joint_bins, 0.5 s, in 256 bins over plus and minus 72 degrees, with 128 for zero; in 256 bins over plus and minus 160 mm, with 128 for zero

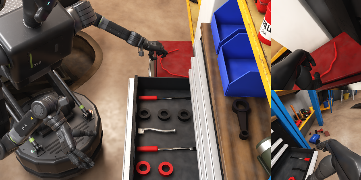R joints 43 18 -29 134 1 -94 101, 557 -97 756, 51 61 -60, 71 -70 -10, 96, tips 15 -12 123, 21 106 124, 4 106 125, -13 107 122, -28 104 102. L joints -35 24 39 99 0 -26 60, 184 651 461, 10 24 -97, -54 -80 -25, 10, tips 18 -29 106, 18 -65 107, 6 -43 74, -10 -40 66, -22 -39 59. Torso joints 85. Camera 1092 -391 1740, -48 45 -75, 68 73 0

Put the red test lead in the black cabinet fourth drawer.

128 128 128 128 128 128 128 255 128 128 128 128 128 128 128 128 128 128 128 128 128 128 128 127 130 128 126 132 128 128 26 128 128 128 128 128 128 128 128 128 128 128 128 128 128 128 128
